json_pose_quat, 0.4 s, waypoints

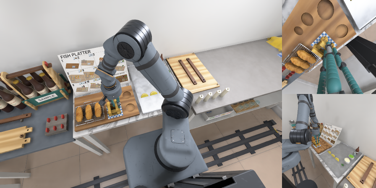R 419 192 99, 0 0 -100, 1 -100 0, 25. Base. Camera 7 150 802, 53 -15 -84, -27 -96 0
{"arm": {"position": [0.419, 0.192, 0.099], "rotation": [0.002, 1.000, 0.004, 0.001], "gripper": 0.025}, "base": [0.000, 0.000, 0.000]}

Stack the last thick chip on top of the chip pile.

{"arm": {"position": [0.420, 0.192, 0.093], "rotation": [0.002, 1.000, 0.004, 0.000], "gripper": 0.020}}
